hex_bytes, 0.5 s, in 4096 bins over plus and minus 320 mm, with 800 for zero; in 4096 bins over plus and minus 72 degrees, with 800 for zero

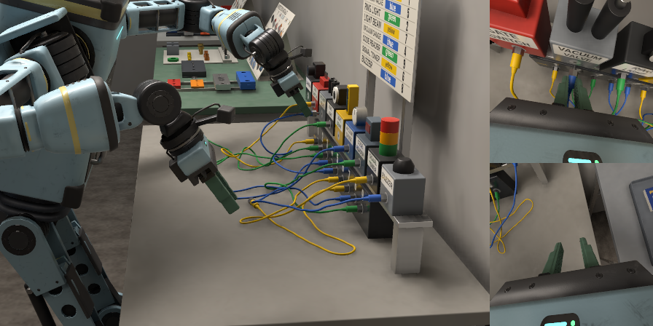R -25 457 1098, 55 83 4, 9 -1 -100, 33. L 165 504 1839, 52 85 4, 11 -2 -99, 12. Base. Camera 649, 0 33 94, 100 0 0

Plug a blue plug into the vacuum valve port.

800800800800800800B3B84C7FF82A800800800FFF800800800
